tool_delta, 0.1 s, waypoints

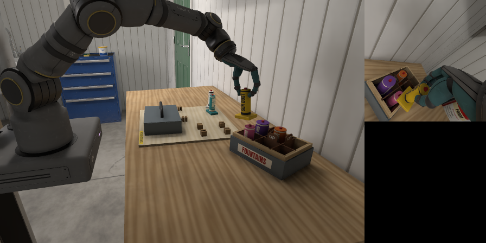R 180 168 613, 11 99 -6, 71 -12 -69, 23, tips 13 21 104, 18 57 105, 3 56 105. Base. Camera 370, 0 39 92, 100 1 0

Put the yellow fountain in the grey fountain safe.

R499562517498499506485t501504499i500497499m500500500 B500499500
